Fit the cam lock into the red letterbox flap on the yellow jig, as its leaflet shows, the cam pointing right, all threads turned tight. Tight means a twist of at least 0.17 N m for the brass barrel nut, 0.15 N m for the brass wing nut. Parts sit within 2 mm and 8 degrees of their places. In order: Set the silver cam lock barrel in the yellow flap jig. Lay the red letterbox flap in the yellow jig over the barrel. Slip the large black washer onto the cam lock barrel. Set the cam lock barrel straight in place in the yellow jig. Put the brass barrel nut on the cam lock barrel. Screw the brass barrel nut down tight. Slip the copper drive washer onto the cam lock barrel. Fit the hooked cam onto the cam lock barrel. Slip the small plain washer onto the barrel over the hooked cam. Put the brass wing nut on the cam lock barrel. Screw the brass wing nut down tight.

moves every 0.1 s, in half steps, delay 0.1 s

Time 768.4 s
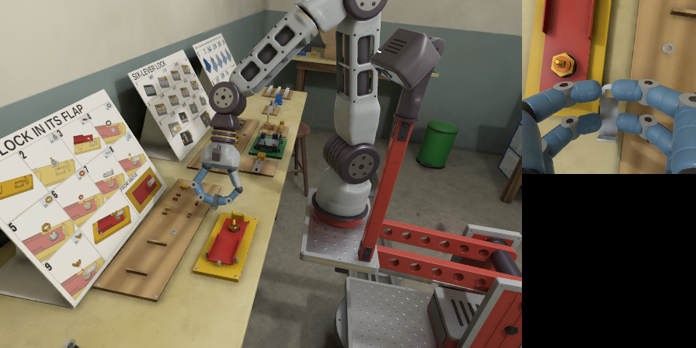C530 R487619418495589455401500510007t518487629i518510629m482514630r482485631e558502469

R549500470492514488500
R528508482494508493500
R511510494
hold
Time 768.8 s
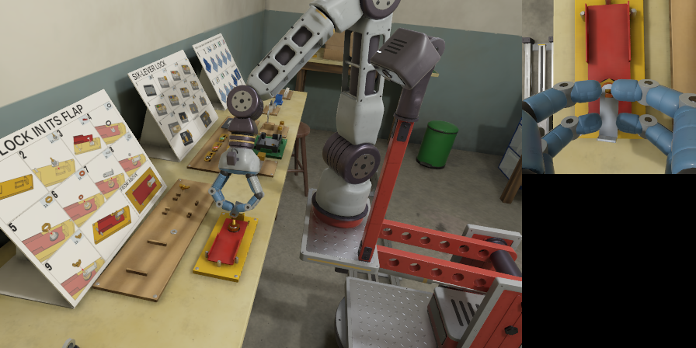C530 R494619414497588452402506517007t518487629i518510629m482514630r482485631e561501470

hold
hold
R499498497503498497500
R500498496510496493500
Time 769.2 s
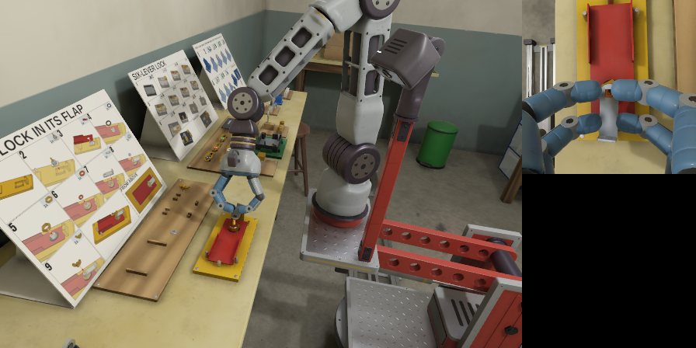C530 R494620414498588453402507517007t518487629i518510629m482514630r482485631e561501469

R498498495513492491500
R495498496517490488500
R495498496516492490500
R497498497511496494500
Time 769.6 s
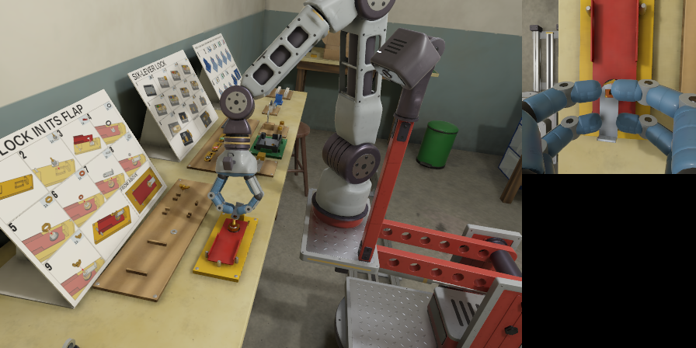C530 R494619413507593463402513512007t518487629i518510629m482514630r482485631e557502467

R500500500505498498500
R499500502503498499500
R500500500
hold
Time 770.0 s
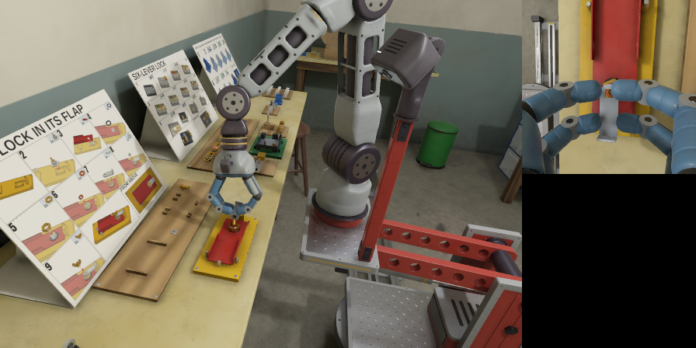C530 R494619413508593465402513512007t518487629i518510629m482514630r482485631e556502466

hold
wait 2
R500502500496502498500
R499504502491502496500
R499508502488502492500
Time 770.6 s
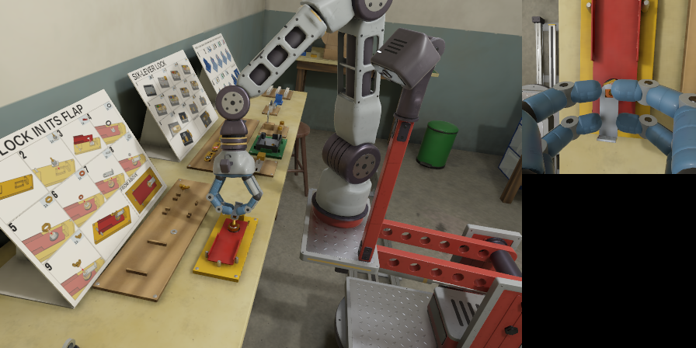C530 R494620413510592461402515512007t518487629i518510629m482514630r482485631e555502466

R498510504485504493500
R499510502
R499510502
R501512498
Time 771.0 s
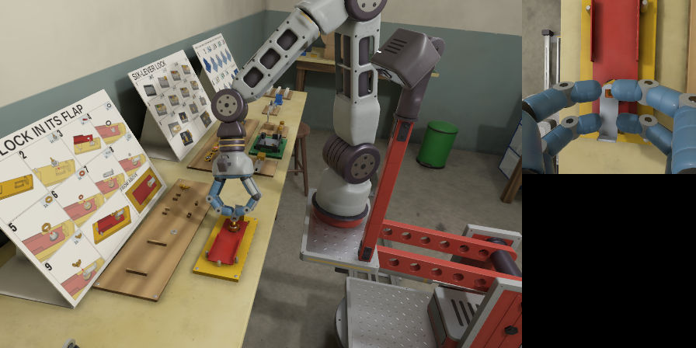C530 R494621413511589456402518513007t518487629i518510629m482514630r482485631e553503466

R500514500
R500514500
R500512500
R500510500
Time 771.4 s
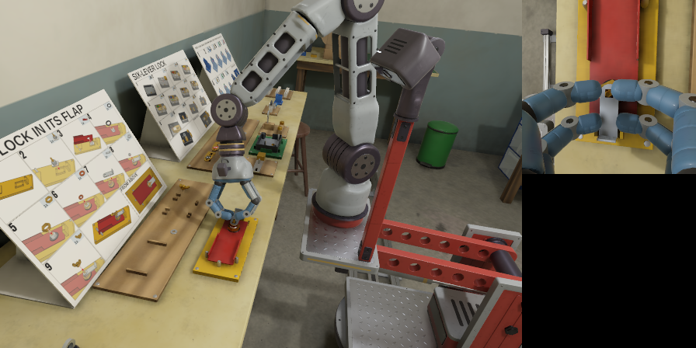C530 R494624413511589456402518512007t518487629i518510629m482514630r482485631e551503465

R500506500
R500500500
hold
hold
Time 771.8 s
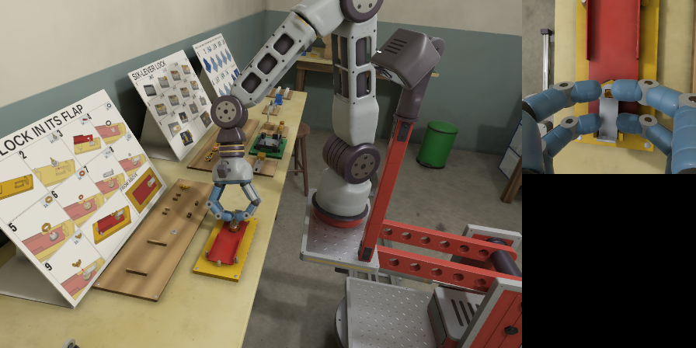C530 R494624413511589456402518513007t518487629i518510629m482514630r482485631e550503465

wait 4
Rt500499501i500502501m500497499r500504498
Rt500496501i500506501m500501500r500500499
Rt500495502i500508502m500505501r500497500
Rt500495501i500507501m500505500r500496499
Rr500496500
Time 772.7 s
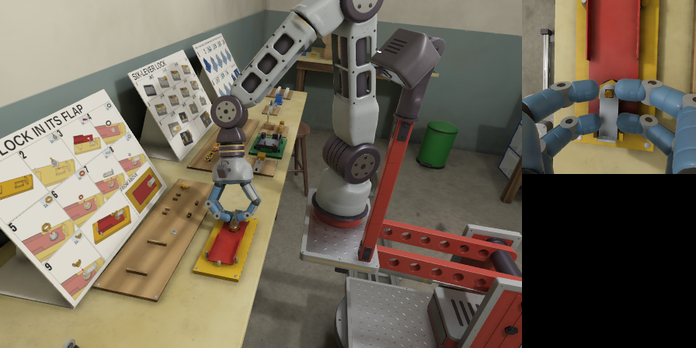C530 R494624413511589456402518513019t518482630i518517630m482517631r482483630e550503465

Rt500499500m500502500r500498500
hold
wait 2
R500498500
R495486498
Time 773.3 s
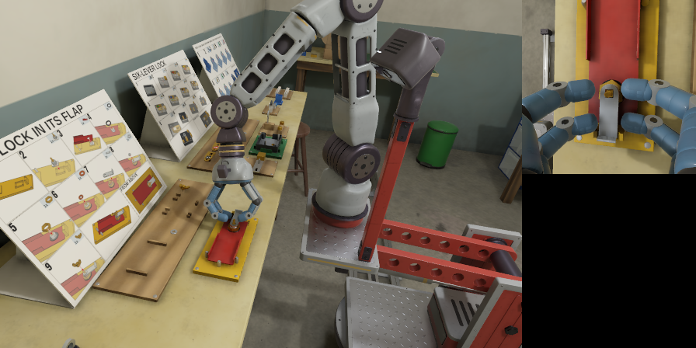C530 R494624413511589456402518513021t518481630i518519630m482519631r482481630e551503465

R485474495502500501500
R456476486506500505500
R424490474511500509500
R399506465514500513500
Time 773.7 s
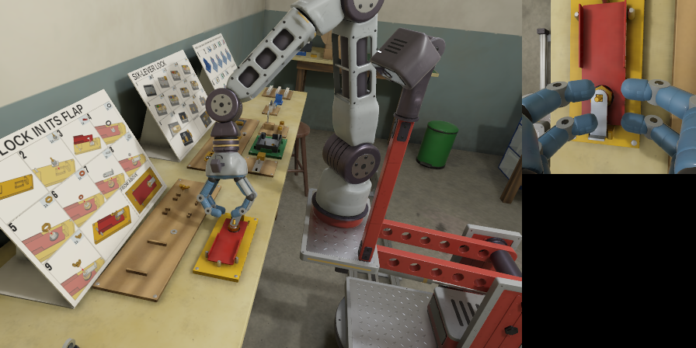C530 R483621410507592461402513513021t518481630i518519630m482519631r482481630e548504464

R392512462515500516500
R399512465515500516500
R410510470514500513500
R431506477508500510500
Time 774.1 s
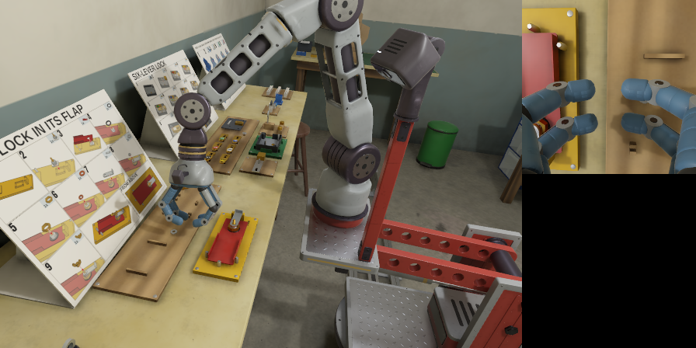C530 R463623403499596471401503514021t518481630i518519630m482519631r482481630e535509456

R453504483506500507500
R477502492
hold
hold
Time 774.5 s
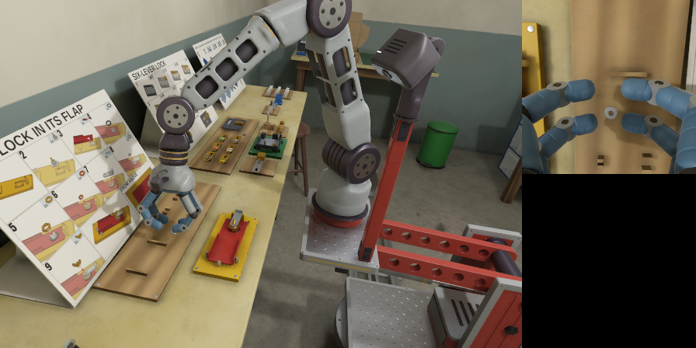C530 R458624402497596472401501514021t518481630i518519630m482519631r482481630e531511454

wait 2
R499504502500504500500
R498508504500506500500
R498512504500508500500
R498512504500508500500
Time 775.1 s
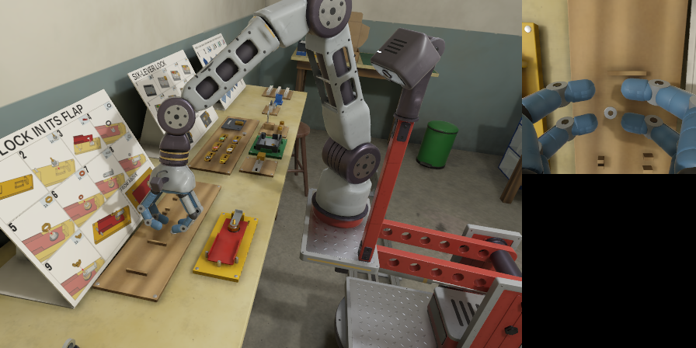C530 R458625402496596472402501517021t518481630i518519630m482519631r482481630e531511454

R499512502500508500500
R499512502
R500512500
R500512500
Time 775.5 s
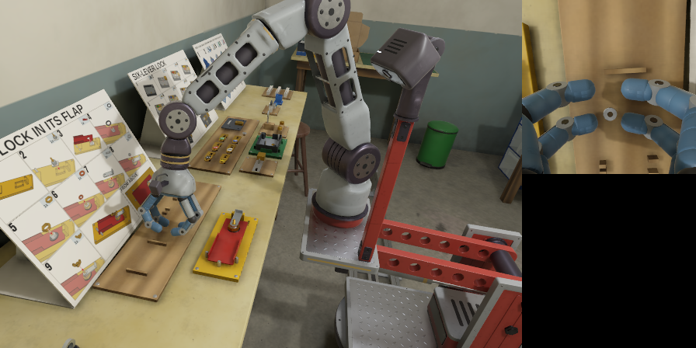C530 R458627403495596473402501521021t518481630i518519630m482519631r482481630e530512453

R500512500502502501500
R500512500
R500510500500500500500
R500508500
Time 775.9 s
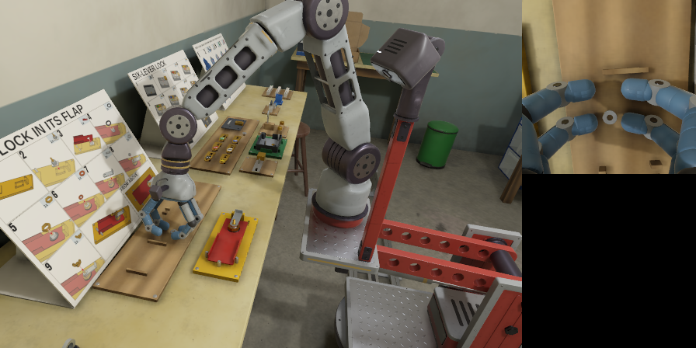C530 R458630403495596473402500522021t518481630i518519630m482519631r482481630e529513453

hold
hold
R500500500
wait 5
R500500500499500502500t500504500i500498500m500497500r500503500
R500500500497500501500t500506500i500495500m500495500r500505500
hold
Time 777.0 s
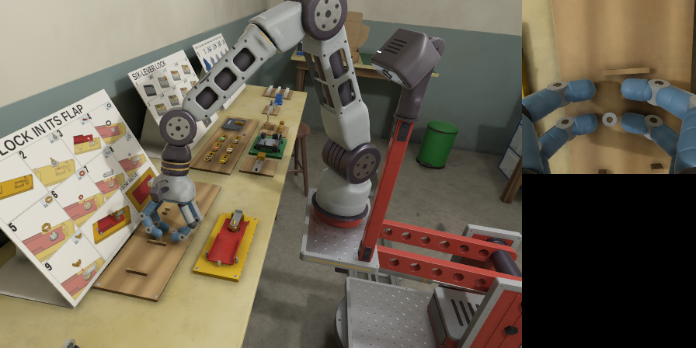C530 R458630403494596473402500521019t518483631i518518630m482518630r482482630e529512453

Rt500504500i500495500m500495500r500505500
Ri500495500m500495500r500505500
Rt500502500
Rt500499499i500499499m500499499r500501499
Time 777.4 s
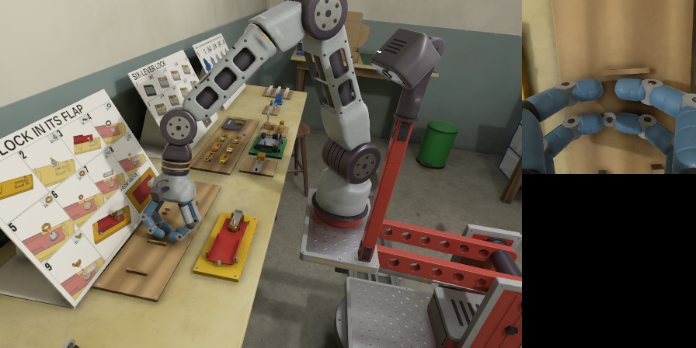C530 R458630403494596472402500521008t518488631i518512630m482513631r482487631e529512453

R500502500t500501498i500497498m500496497r500504497
Ri500497498m500495497r500505497
R502498501
R510488502
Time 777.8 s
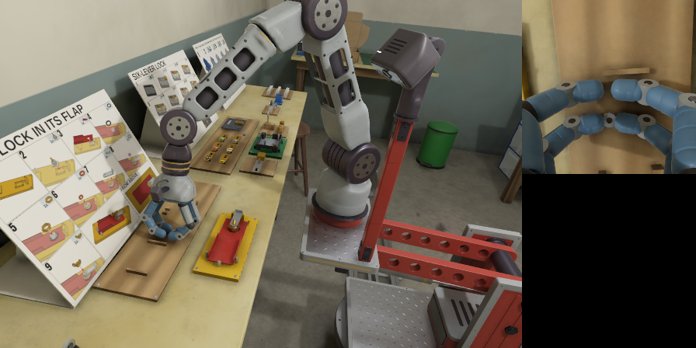C530 R458630403494596472402500521004t518489629i518509629m482513630r482487630e529512453

R525474503
R552468506500498500500
R579468510
R601470511
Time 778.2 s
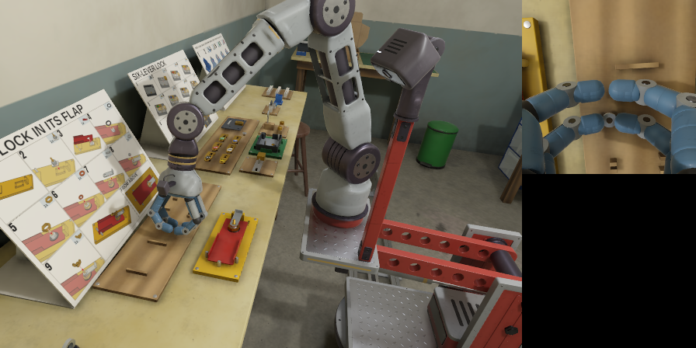C530 R465625404494596472402500521003t518489629i518508628m482513630r482487630e538508456

R607470511501496498500
R602474512
R587480511503496499500
R562494509
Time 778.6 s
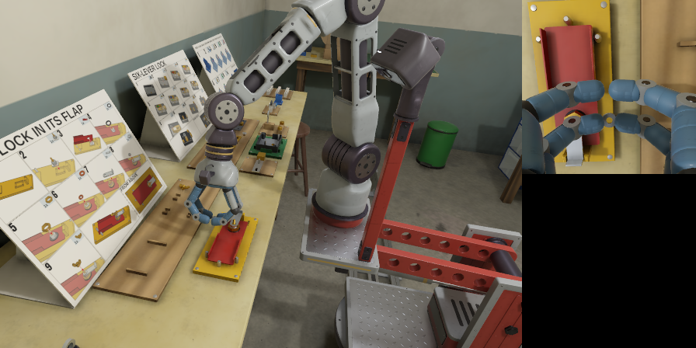C530 R488619406495596472402500519003t518489629i518508628m482513630r482487630e556503463

R535506505
R515508500
hold
R500500500
